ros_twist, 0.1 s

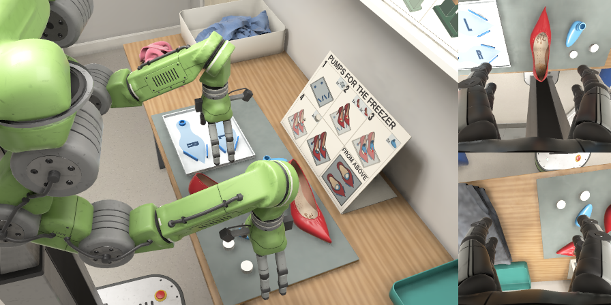R 391 -241 215, 0 0 -100, 0 100 0, 126, tips 18 -74 147, 18 74 147, -18 74 147, -18 -74 147. L 377 96 261, 0 0 -100, 0 -100 0, 126, tips 18 74 147, 18 -74 147, -18 -74 147, -18 74 147. Base. Camera 200 -687 1041, 18 67 -72, 96 -26 0

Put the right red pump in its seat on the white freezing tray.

right_twist: {linear: {x: 0.000, y: 0.000, z: 0.000}, angular: {x: 0.00, y: 0.00, z: 0.00}}
right_gripper: {position: 0.126}
right_thumb: {thumb_x: 0.000, thumb_y: 0.000, thumb_z: 0.000}
right_index: {index_x: 0.000, index_y: 0.000, index_z: 0.000}
right_middle: {middle_x: 0.000, middle_y: 0.000, middle_z: 0.000}
right_ring: {ring_x: 0.000, ring_y: 0.000, ring_z: 0.000}
left_twist: {linear: {x: 0.082, y: -0.023, z: -0.016}, angular: {x: 0.01, y: 0.02, z: 0.70}}
left_gripper: {position: 0.126}
left_thumb: {thumb_x: 0.000, thumb_y: -0.020, thumb_z: 0.000}
left_index: {index_x: 0.000, index_y: 0.020, index_z: 0.000}
left_middle: {middle_x: 0.000, middle_y: 0.020, middle_z: 0.000}
left_ring: {ring_x: 0.000, ring_y: -0.020, ring_z: 0.000}
cmd_vel: {linear: {x: 0.000, y: 0.000}, angular: {z: 0.00}}
